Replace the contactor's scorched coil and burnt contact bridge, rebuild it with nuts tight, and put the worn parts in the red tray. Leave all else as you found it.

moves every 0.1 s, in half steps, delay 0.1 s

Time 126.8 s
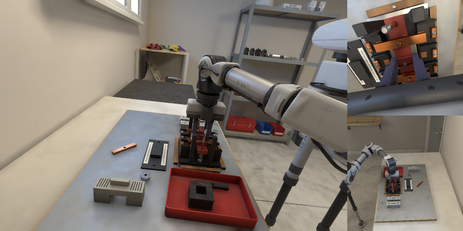C522 R531571377500600500600500498036e580525302

hold
hold
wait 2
R500472500
R496446500500498500540
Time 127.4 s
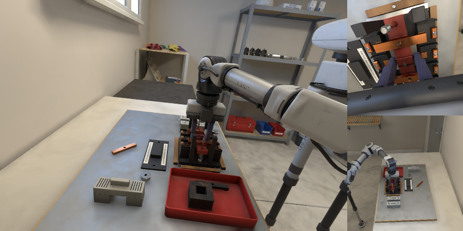C522 R531569377500600500600500498037e580524302

R470442498500488500540
R441456496500478500540
R414474492500470500540
R397490491500464500540
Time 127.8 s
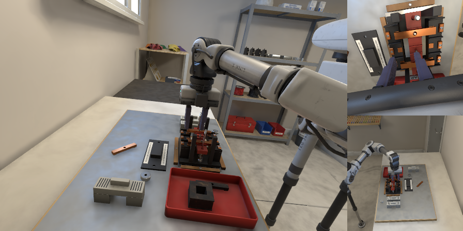C522 R523560376500600500600500510039e577519305

R388502490500458500540
R387508489499456502534
R388510490499456502500
R388516490499456502500
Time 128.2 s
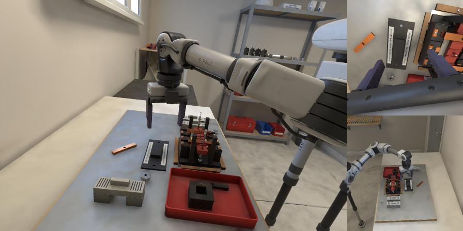C522 R496560374501600500590499543095e564517317

R391526489499458502500
R397536490498462504500
R422542494498470504500
R450544495499478502500
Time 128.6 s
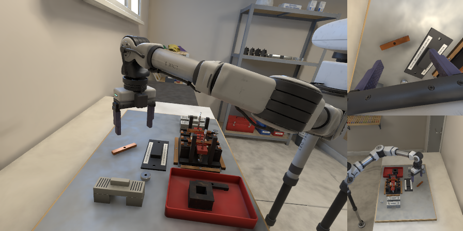C522 R475567372501600500575500566095e553520329

R473538497501486503500
R487528499501492503500
R498514499
hold
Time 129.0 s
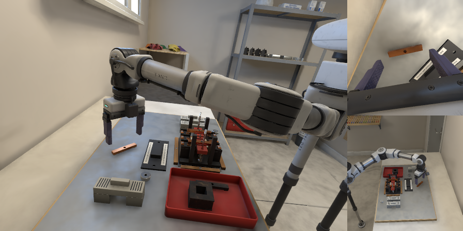C522 R472573371500600500570500572095e551523330

hold
hold
R497524501
R496546500
R497550501
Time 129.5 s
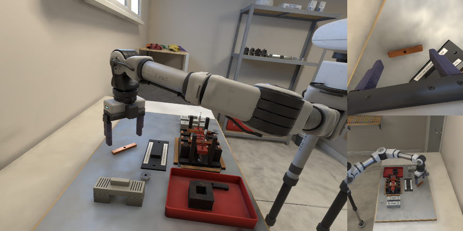C522 R472575371500600500570500572095e551524330

R500538500
R500520500
hold
R500500500
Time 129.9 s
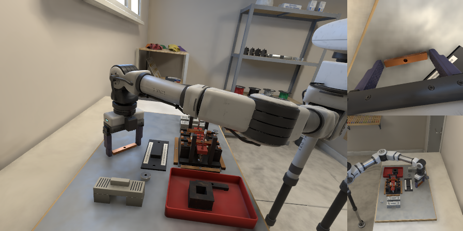C522 R471583371500600500570500572095e551528329

R500500500500500500477
hold
hold
hold
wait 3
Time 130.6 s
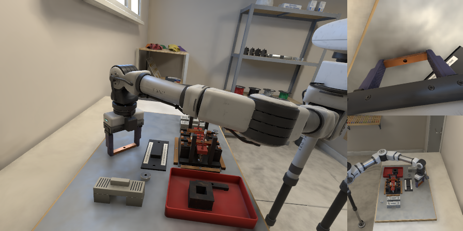C522 R471583371500600500570500572084e551528329

hold
R500490500
R504476500500502500500
R521450503500512500500
R540430503500522500500
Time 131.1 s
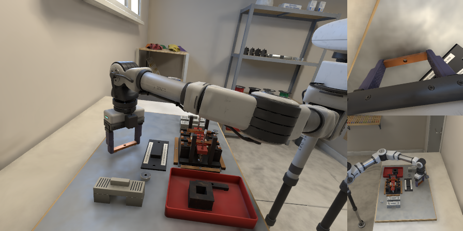C522 R473578371500600500572500569084e552525328

R567432506500532500500
R590448509499538497500
R603466509499542497500
R610476509501544498500
